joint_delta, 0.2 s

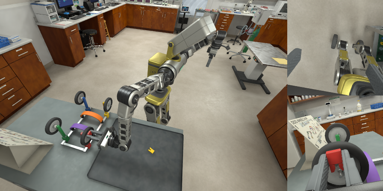R joints 28 109 -111 93 -113 93 -16, -166 -654 194, -97 -25 0, -25 97 1, 23. L joints 116 65 -72 128 -53 113 -107, 267 240 388, 0 0 -100, 0 -100 0, 110. Torso joints 478. Base. Camera 275 -874 883, -34 66 -67, 86 50 5

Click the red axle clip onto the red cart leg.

R498486487491506487509477 B500500500
